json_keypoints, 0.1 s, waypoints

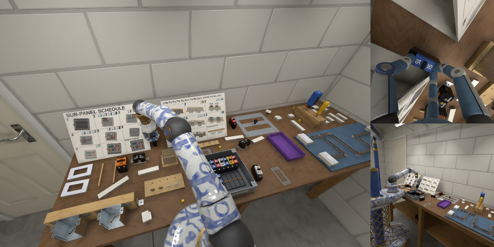R 658 174 947, 0 -12 -99, -100 3 0, 27, tips 0 -47 148, 7 6 146, -6 7 146. Base. Camera 21 131 1624, 72 -18 -67, -25 -97 0
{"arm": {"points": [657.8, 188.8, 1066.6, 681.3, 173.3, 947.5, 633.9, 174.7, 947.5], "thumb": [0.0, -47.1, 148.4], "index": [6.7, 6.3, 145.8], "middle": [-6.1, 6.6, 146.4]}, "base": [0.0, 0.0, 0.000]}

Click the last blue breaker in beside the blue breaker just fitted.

{"arm": {"points": [649.8, 179.3, 1121.2, 666.0, 164.7, 1002.0, 632.4, 165.9, 1002.0], "thumb": [0.0, -15.6, 140.4], "index": [-3.1, -14.2, 134.4], "middle": [4.2, -13.7, 134.7]}, "base": [0.4, 0.0, 0.000]}
